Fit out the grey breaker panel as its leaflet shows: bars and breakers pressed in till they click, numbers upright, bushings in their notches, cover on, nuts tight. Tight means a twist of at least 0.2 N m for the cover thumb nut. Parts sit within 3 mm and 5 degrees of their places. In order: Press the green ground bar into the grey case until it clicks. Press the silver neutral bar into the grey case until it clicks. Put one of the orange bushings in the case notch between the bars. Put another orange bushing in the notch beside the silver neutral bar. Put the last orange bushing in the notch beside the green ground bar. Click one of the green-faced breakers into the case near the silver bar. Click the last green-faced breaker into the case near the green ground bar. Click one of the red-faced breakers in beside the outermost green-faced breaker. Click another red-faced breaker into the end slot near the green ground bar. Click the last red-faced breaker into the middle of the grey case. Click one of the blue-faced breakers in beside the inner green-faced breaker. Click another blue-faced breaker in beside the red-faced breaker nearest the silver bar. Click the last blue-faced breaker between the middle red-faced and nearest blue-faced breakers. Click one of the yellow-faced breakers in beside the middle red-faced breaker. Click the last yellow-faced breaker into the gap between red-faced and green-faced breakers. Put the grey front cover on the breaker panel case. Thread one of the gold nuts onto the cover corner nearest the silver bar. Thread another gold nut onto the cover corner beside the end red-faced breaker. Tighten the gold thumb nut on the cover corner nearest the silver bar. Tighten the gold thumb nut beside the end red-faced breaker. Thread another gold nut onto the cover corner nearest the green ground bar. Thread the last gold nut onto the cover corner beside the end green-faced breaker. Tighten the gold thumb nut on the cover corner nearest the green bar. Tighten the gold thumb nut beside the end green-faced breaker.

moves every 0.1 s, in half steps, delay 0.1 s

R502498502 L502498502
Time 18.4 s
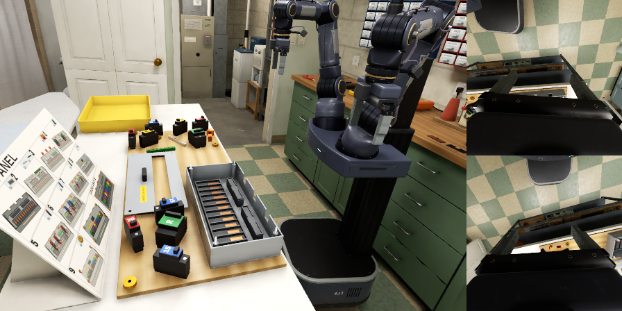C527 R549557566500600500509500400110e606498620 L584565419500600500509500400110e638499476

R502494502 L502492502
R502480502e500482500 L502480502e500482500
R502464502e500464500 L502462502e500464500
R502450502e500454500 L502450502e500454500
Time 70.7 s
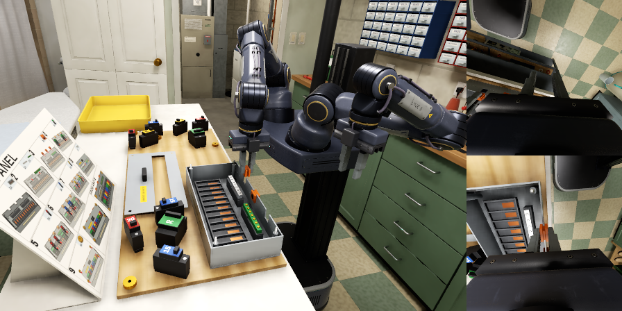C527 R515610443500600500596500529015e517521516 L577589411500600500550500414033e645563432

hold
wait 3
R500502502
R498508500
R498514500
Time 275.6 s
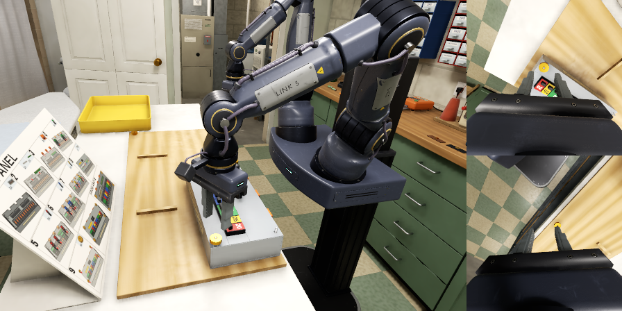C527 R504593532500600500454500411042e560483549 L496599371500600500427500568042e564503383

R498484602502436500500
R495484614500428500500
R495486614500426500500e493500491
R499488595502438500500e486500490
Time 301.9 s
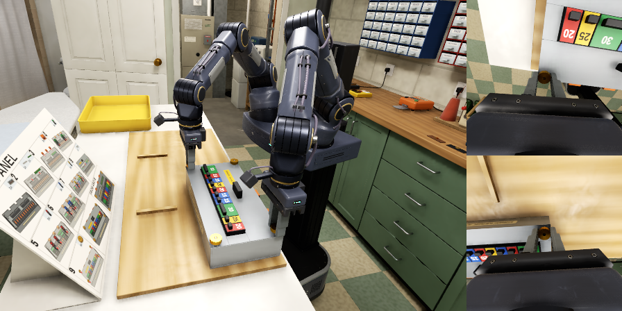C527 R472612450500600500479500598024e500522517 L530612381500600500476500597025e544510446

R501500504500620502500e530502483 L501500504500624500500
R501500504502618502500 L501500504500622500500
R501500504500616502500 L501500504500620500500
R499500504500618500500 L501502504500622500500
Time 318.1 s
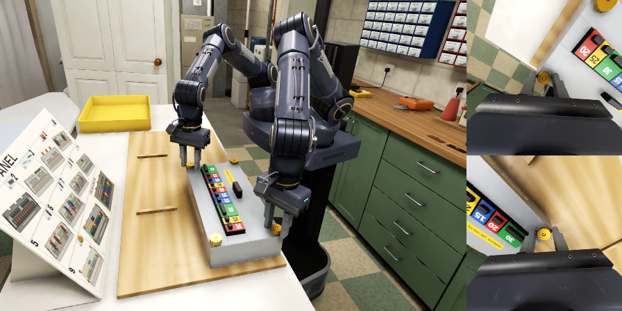C527 R472612450500600501406500533034e487527522 L530613381500600500426500567034e539513448

R502498502500474498466e435578522 L500496502500476500466
R498496500498484500500e458558515 L500496502500484500500
R498496502
hold
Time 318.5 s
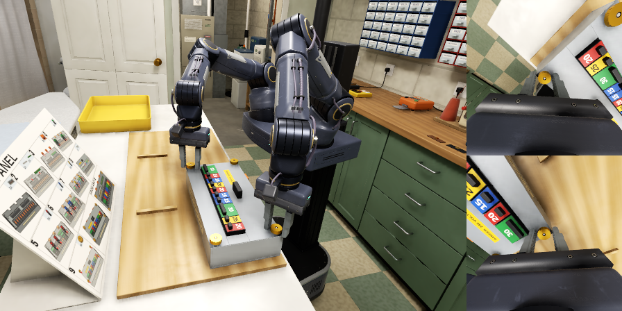C527 R472612450500600501401500517034e475539527 L530612381500600500416500554034e537514449

hold
hold
hold
hold
R498498502500546500500 L503498504500544500500
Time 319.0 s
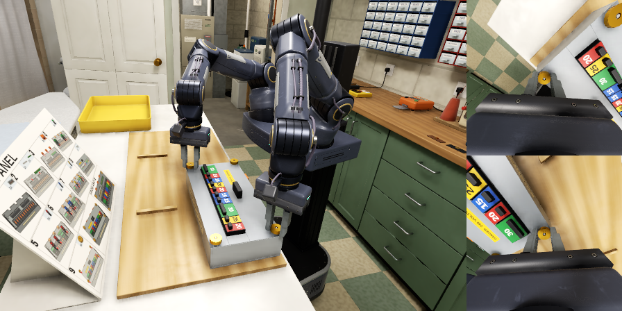C527 R472612450500600500401500516024e475539527 L530612381500600500416500554025e537514449

R498500502500592500500 L503498504500588500500
R500498502500612502500 L503498504500606500500
R500498502500612502500e508492497 L503498504500606500500
R500498502500616502500 L503498504500608500500
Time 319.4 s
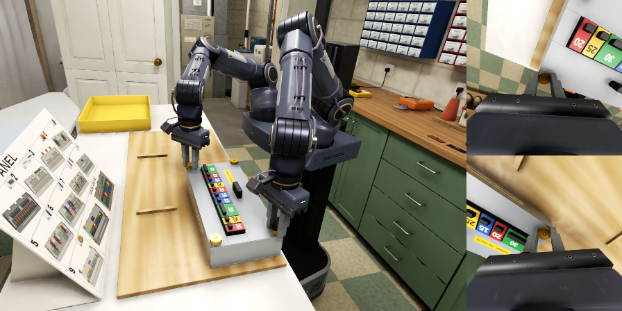C527 R472612450500600500422500563024e476537527 L530612381500600500452500588024e541512447

R500498502500614502500 L503498504500606500500
R500498502500614502500 L503498504500608500500
R500498502500612502500 L503498504500606500500
R500498502500614502500 L503498504500606500500
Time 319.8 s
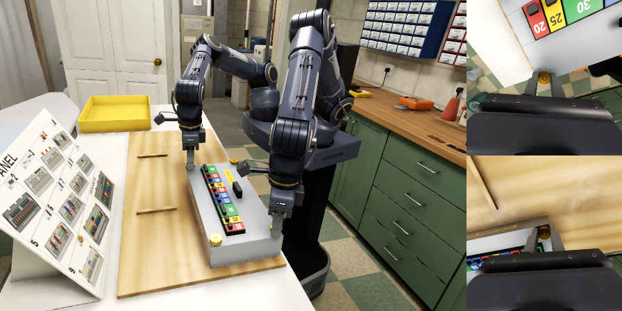C527 R472612450500600500484500599024e478535526 L530612381500600500519500598024e548509444

R500498502500612502500 L503498504500606500500
R500498502500612502500e511492494 L502498502500606500500
R500498502500612500500 L502498502500606500500
R500498500498614500500 L502498502500608500500
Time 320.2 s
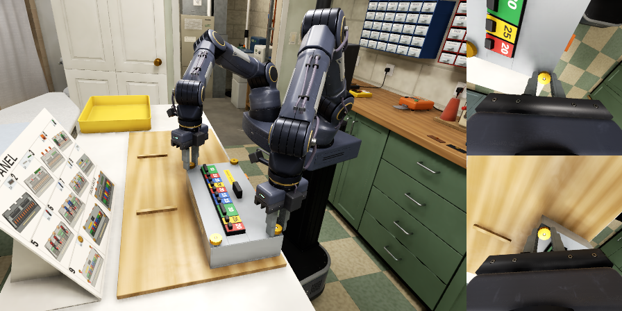C527 R472612450500600500569500572024e481532525 L530612381500600500587500548024e554508441

R500498500500614502500 L502498502500606500500
R500498500500614502500 L500498502500608500500
R500498500498612502500 L500498502500606500500
R500498500498614502500 L500498502500608500500
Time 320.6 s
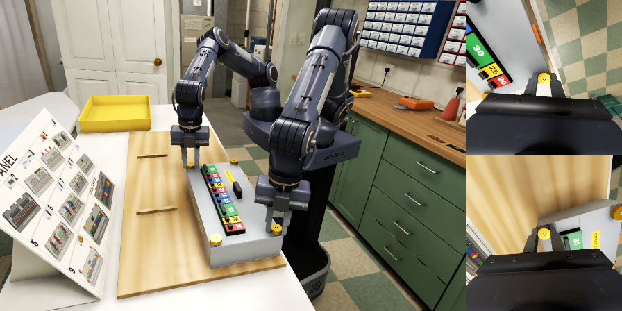C527 R472612450500600501600500497024e484529524 L530612381500600500596500472024e560508437

R498498500498614500500 L500498502500606500500
R498498502498612500500e513494494 L500498502500606500500
R500498502498612502500 L500498502500608500500
R500498502500612502500 L500498502500606500500
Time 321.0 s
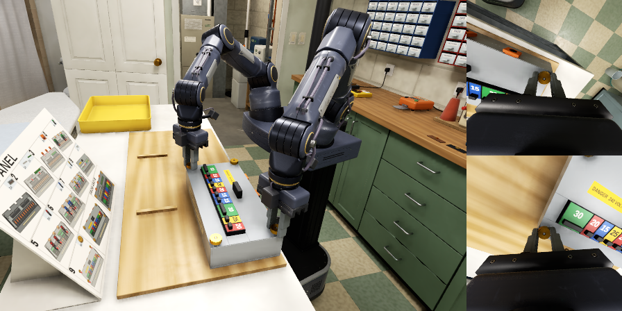C527 R472612450500600500566500424023e488526522 L530612381500600500548500413024e566509435

R500498502500614502500 L501498504500608500500
R500498502500616502500 L501498504500608500500
R500498502498610502500 L501498504500602500500
R500498502498598502500 L501498504500594500500
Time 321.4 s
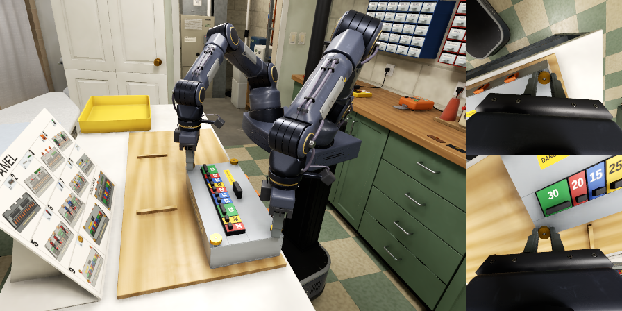C527 R472612450500600500490500401023e492524520 L530613381500600500473500404024e571510432

R500498502500582502500 L501496504500582500500
R500498502500574500500 L501496504500574500500
R500498502498572500500e509500493 L501496504500572500500
R500498500498570502500 L501496504500570500500
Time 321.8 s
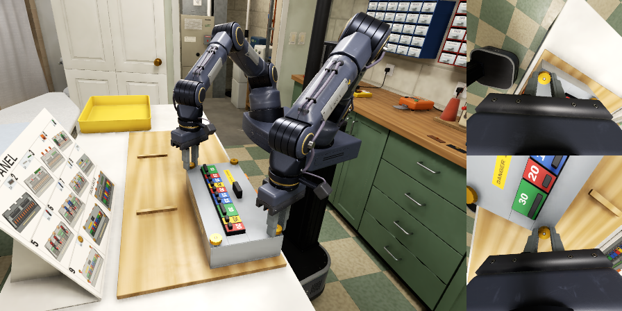C527 R472612450500600500432500427023e496523518 L530613381500600500422500438024e574511430

R500498500500566502500 L501496504500566500500
R500498500498542500500 L501496504500542500500
R500498500498516500500
hold
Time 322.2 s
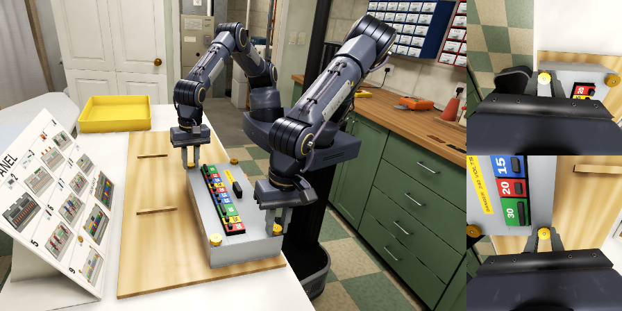C527 R472612450500600501407500463023e499522517 L530613381500600500403500476024e577512429

hold
R500498500498538500500 L501496504500534500500
R500498500498570502500 L501496504500562500500
R500498500498554502500 L501496504502548500500
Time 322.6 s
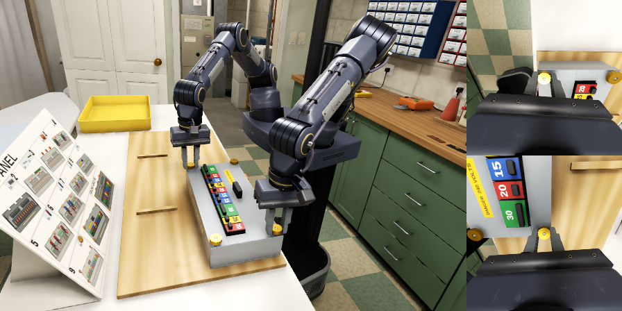C527 R472612450500600500404500474023e499522517 L530613381500600500401500486024e577512429

hold
hold
hold
R498496500498502500500
L501496504498506500500
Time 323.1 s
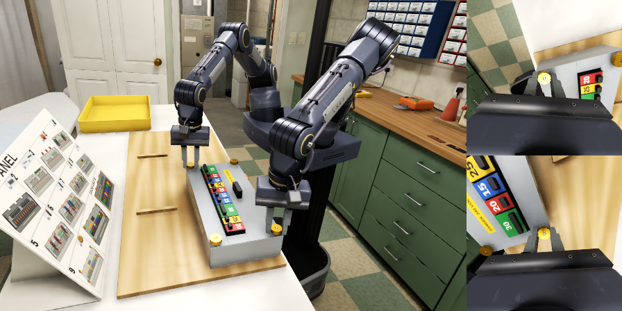C527 R472612450500600500400500496023e501522516 L530613381500600501400500507025e578513428

L501496504498522500500
L501496504500538500500
L502496502500530500500
hold
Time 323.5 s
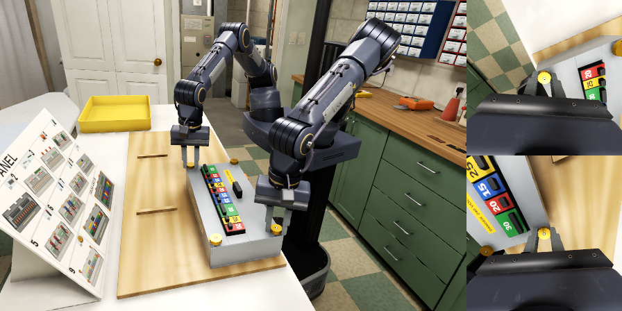C527 R472612450500600500400500497023e501522516 L530613381500600500403500523025e579513428

hold
L500496502500528500500
L500496502500552500500
L500498502498542500500
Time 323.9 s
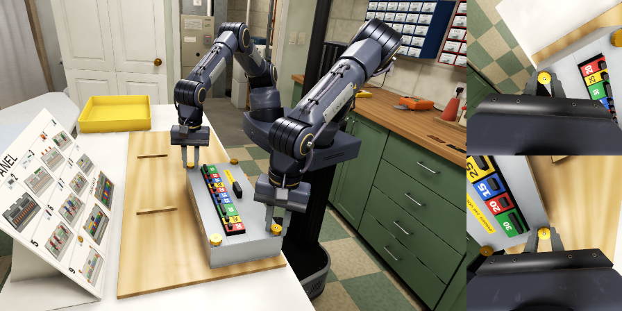C527 R472612450500600500400500497023e501522516 L530612381500600500407500538025e580514427

L500498502498516500500
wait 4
L501498504
hold
hold
L499498504500520500500
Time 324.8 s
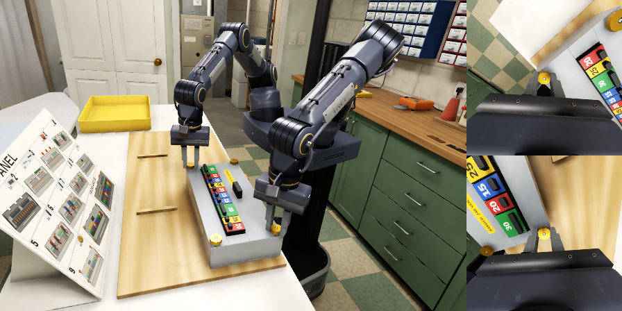C527 R472612450500600500400500497023e501522516 L530612381500600499413500550023e581514427

L499498504502538500500
L499498504502532500500
hold
hold
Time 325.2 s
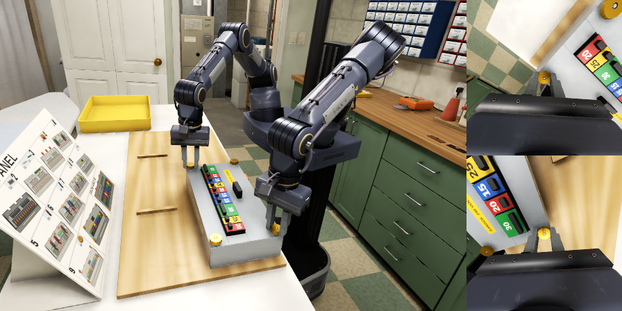C527 R472612450500600500400500497023e501522516 L530612381501600500422500563023e581515426

R500498502500500500500
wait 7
R500498502500500500513 L498498502500502500513
hold
hold
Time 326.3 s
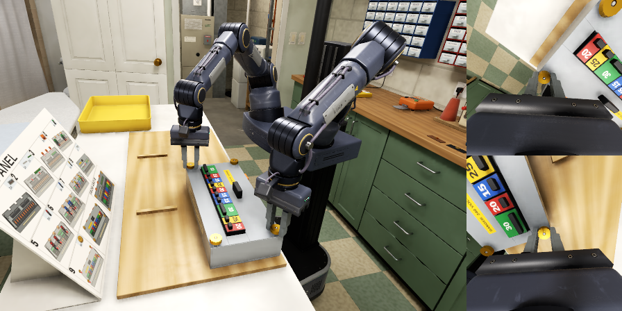C527 R472612450500600500400500497023e501522516 L530612381501600500423500564023e581515426

L498498502498502502500
hold
R503478508 L503478506500500500500
R504448510498498500500 L503448508500496500500
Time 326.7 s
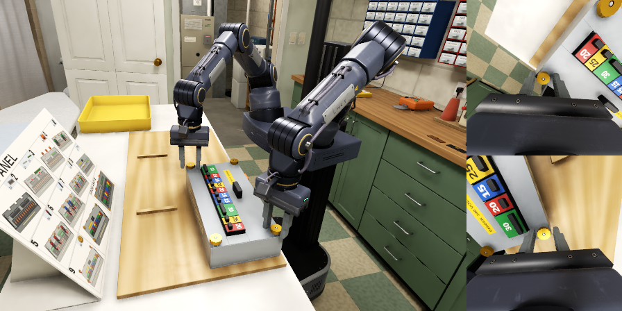C527 R472612450500600500400500498036e501522516 L529613381500600500424500565036e581515426

R512428528498488500500 L512430524500478500500
R527428557500474500500 L524432551500452500500
R539436581500464500500 L535442569500434500500
R543442595500460500500 L538448577500424500500
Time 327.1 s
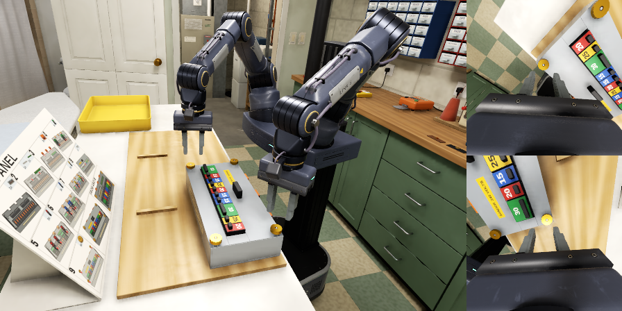C527 R474602454500600500400500492036e503512523 L531603384500600500417500556036e585507433

R546450600500458500500 L538458577500424500500
R548452600502456500500 L536460577502422500500
R542456589502460500500 L536462577502424500500
R536464575502466500500 L536462577500424500500
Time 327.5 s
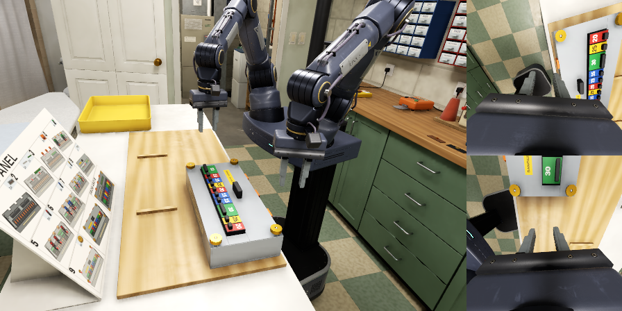C527 R484589476499600499409499459036e507495543 L540592402500600500400500498036e592495448

R524478551500478500500 L533468568500432500500
R510490523 L526474553502446500500
L517484532502466500500
L506492513
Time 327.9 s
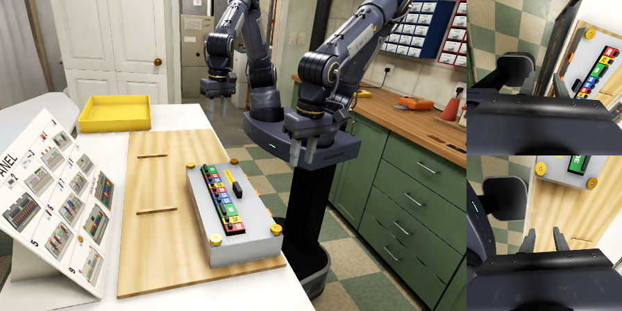C527 R490584486499600499417499444036e510489554 L547585415499600500413499451036e598488462

hold
hold
hold
hold
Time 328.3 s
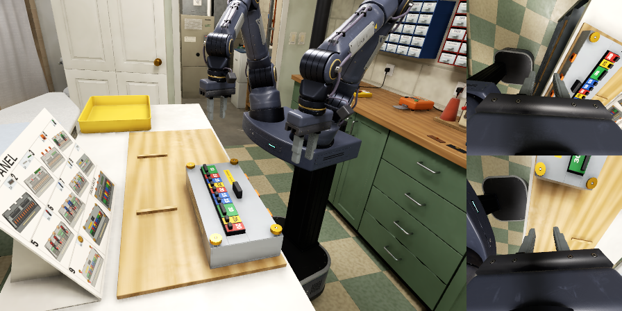C527 R490584486499600499417499445036e509490554 L548584417499600500416500446036e599488463

hold
hold
hold
hold
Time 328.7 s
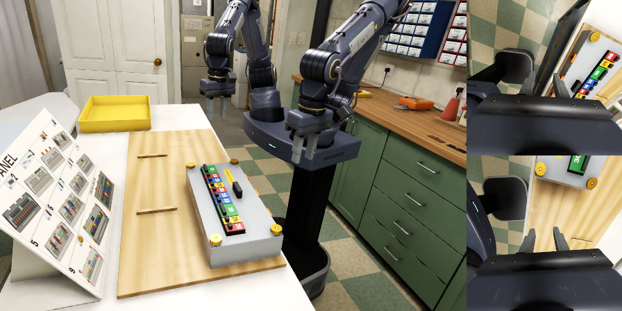C527 R490584486499600499417499445036e509490554 L548584417500600500416500446036e599488463

hold
hold
hold
hold
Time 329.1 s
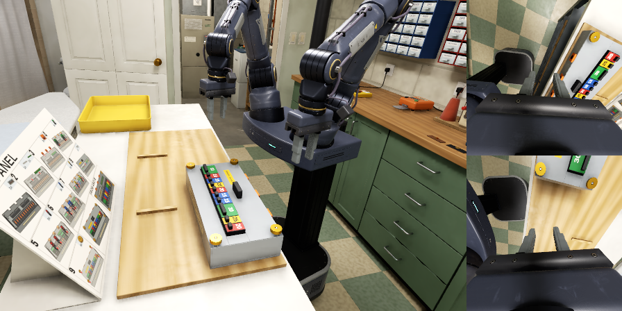C527 R490584486499600499417499445036e509490554 L548584417500600500416500446036e599488463

done
